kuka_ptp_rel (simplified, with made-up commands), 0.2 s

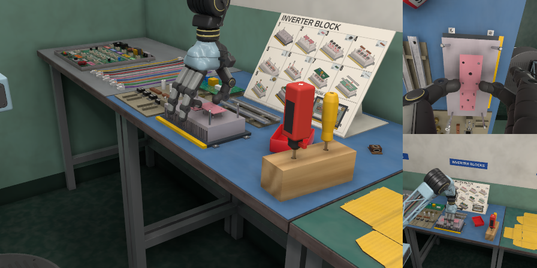R joints 62 45 48 107 -44 49 -166, 625 -287 66, -1 1 -100, -100 9 1, 36, tips 0 -31 158, 30 95 176, 0 28 160, -30 94 176. Torso joints 460. Base. Camera -87 -1140 457, 58 71 -40, 78 -63 0

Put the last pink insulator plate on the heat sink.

PTP_REL {A1 -0.02, A2 0.47, A3 -0.37, A4 -0.24, A5 -0.28, A6 -0.27, A7 -0.18}
GRIP(20.6)
